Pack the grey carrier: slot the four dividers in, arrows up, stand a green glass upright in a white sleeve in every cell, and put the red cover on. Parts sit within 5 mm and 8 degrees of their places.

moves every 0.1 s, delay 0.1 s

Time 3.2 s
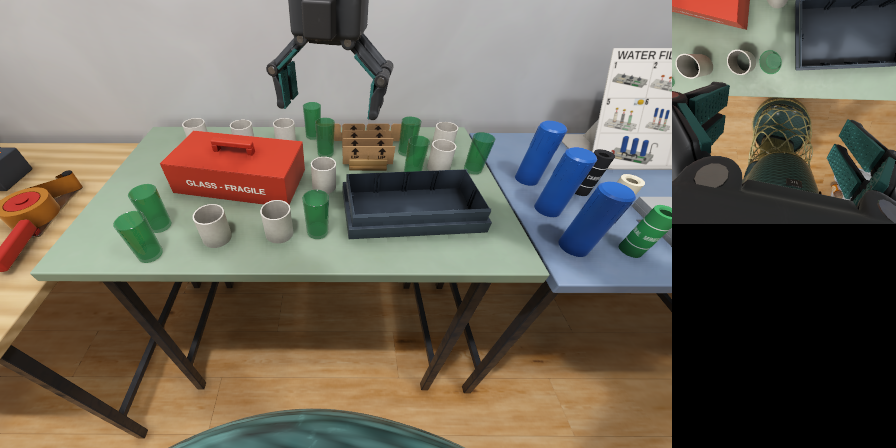C545 R500547363500600500596500473112e588465285

hold
B502500504
B507500516
B513500531
R498501502 B519501545
B525501557
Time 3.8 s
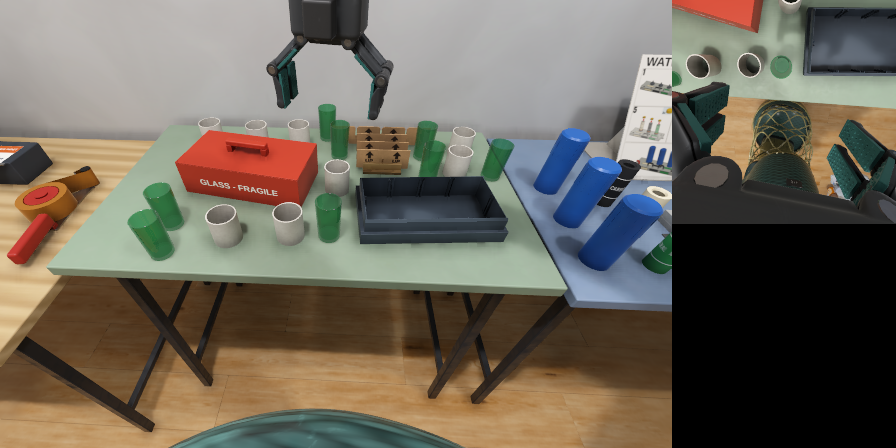C544 R499547363500600500596500473112e588465285

B528502564
R499501501 B530502569
B531502570
B530502567
B527502561
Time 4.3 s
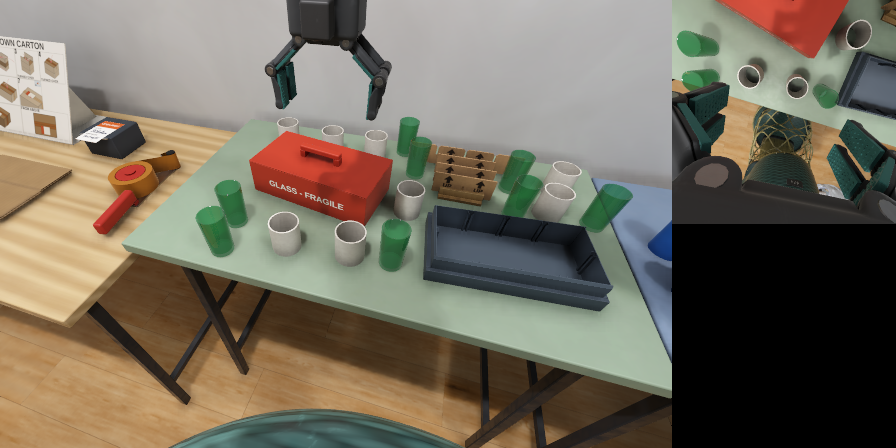C545 R499548363500600500596500473112e589465281

B523501551
B517501538
R501499499 B511501525
hold
R502499499
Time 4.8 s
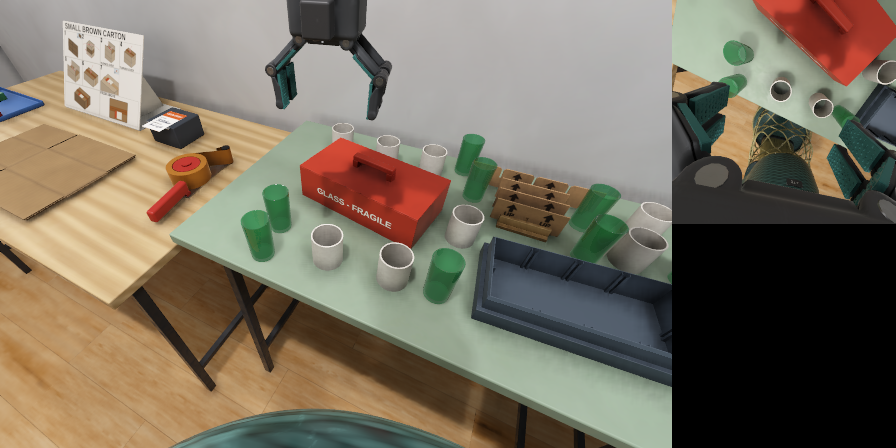C545 R499548363500600500596500473112e588465284

hold
hold
hold
hold
hold
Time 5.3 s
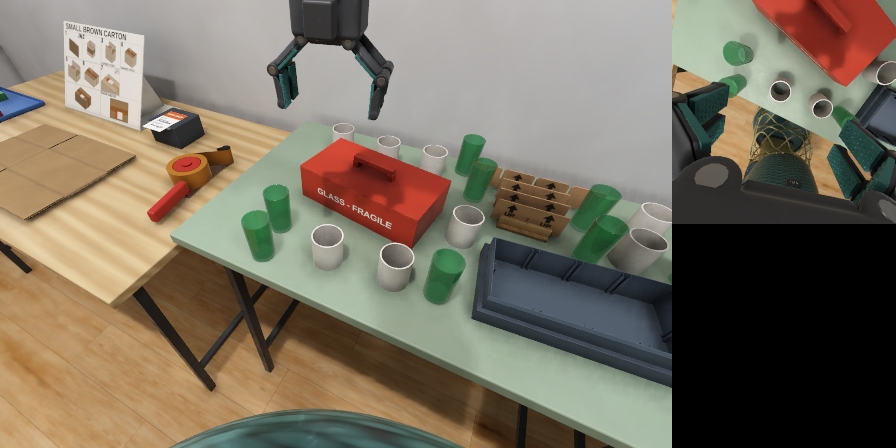C545 R500547363500600500596500473112e588465285

hold
R502501501500499500500
R515506505500495500500
R531512510500490500500
R543518515500487500500e536518508
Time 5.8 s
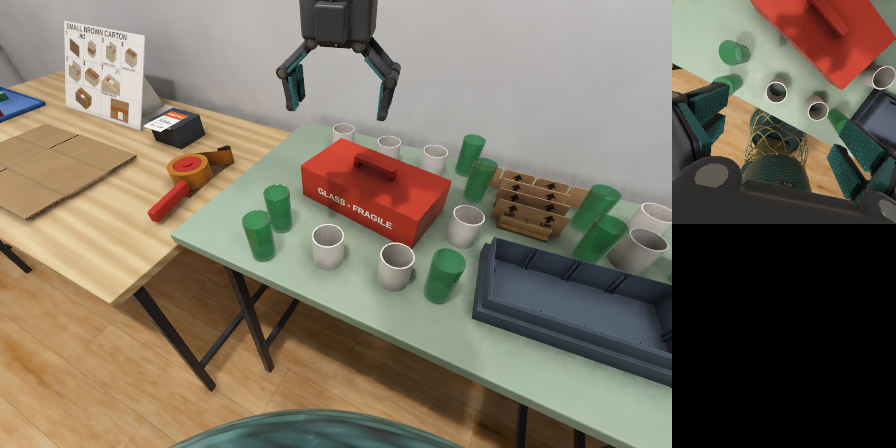C544 R506550365500600500598500480112e594467286

R547520517500485500500e541523509
R548520517500484500500e540524508
R549520517500483500500e538523505
R549520517500483500500e537524504
R549520517500484499482e535525504
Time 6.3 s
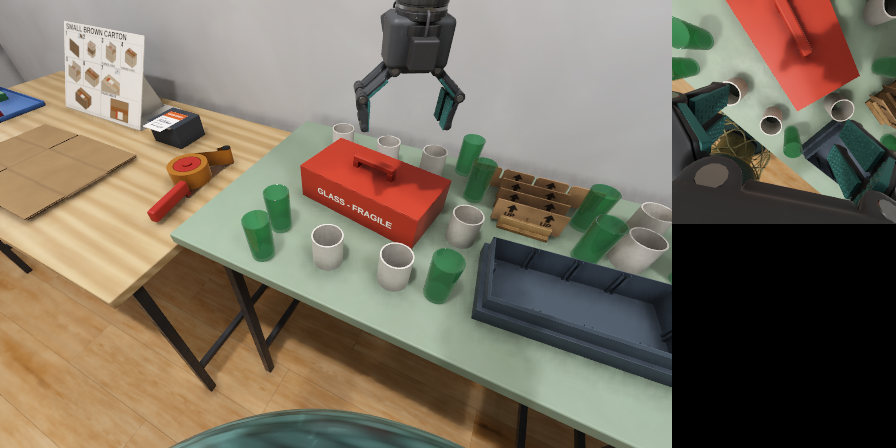C544 R533561374499600500599501511112e616480290

R548520517500484499500e534525502
R548520517500484500464e532525501
R548520517500484500500e531525500
R549520517501484499474e529526499
R548520517501484499500e527526498
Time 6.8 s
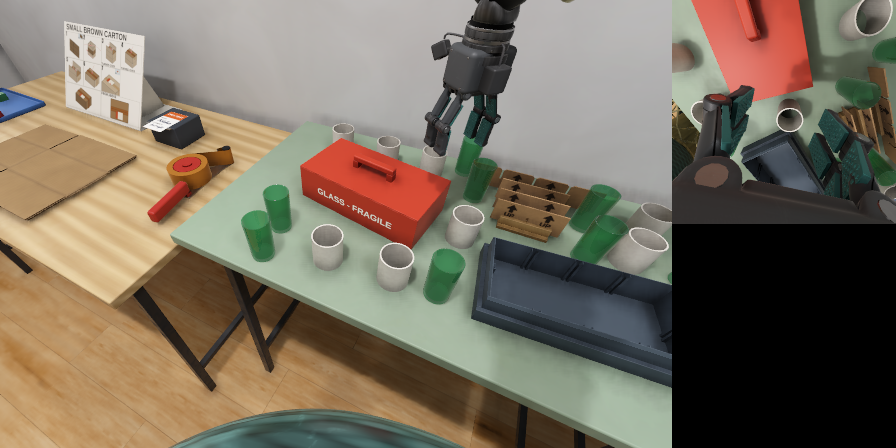C545 R560573383500600500591500541062e634495290

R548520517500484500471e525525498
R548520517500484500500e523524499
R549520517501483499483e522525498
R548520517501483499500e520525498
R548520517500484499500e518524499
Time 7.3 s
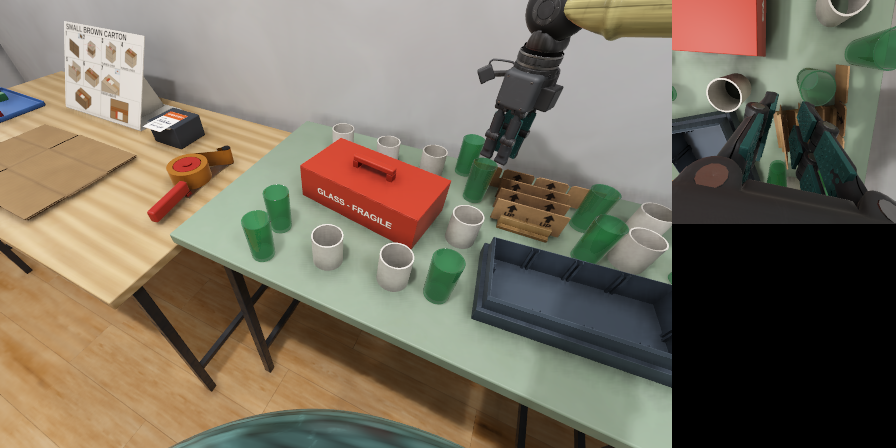C544 R587584392500600500574500568026e647509289

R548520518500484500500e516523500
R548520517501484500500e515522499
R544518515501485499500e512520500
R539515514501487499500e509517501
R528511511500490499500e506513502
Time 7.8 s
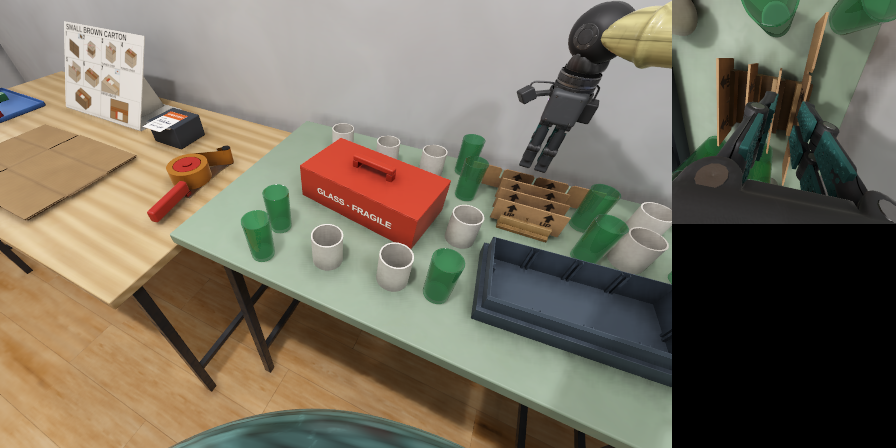C545 R612594401499600500551501586026e654521289

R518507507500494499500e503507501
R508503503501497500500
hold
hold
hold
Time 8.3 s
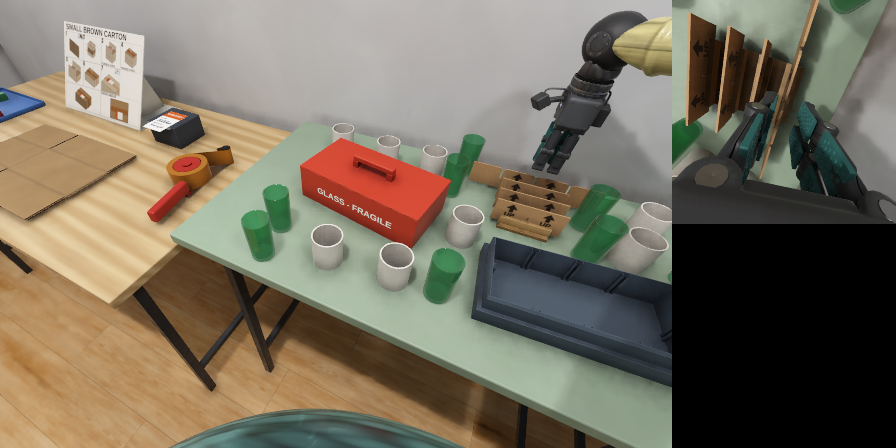C545 R617596403499600500546500589026e655523289

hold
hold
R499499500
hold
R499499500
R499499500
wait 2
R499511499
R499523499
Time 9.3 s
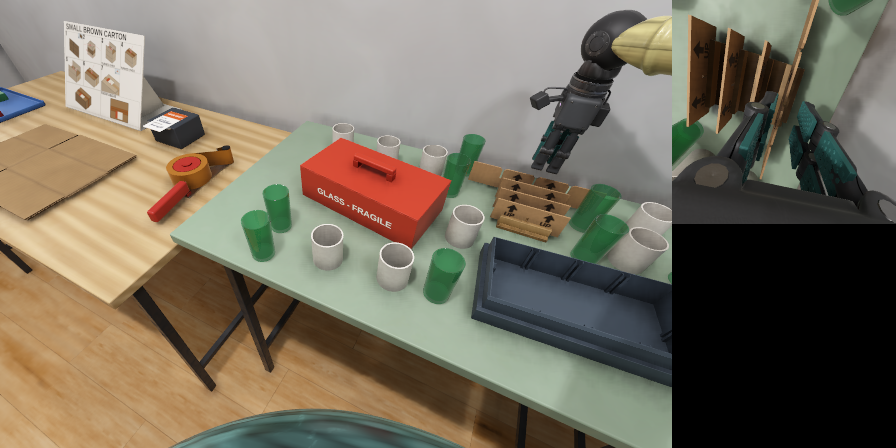C545 R617596403500600500546500589026e655523289

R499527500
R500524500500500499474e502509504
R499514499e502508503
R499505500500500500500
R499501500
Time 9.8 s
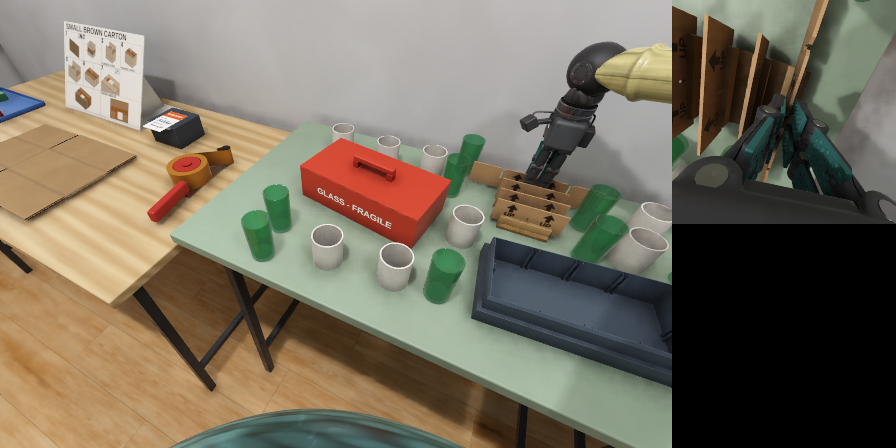C545 R617608402501600500546500589002e656527291

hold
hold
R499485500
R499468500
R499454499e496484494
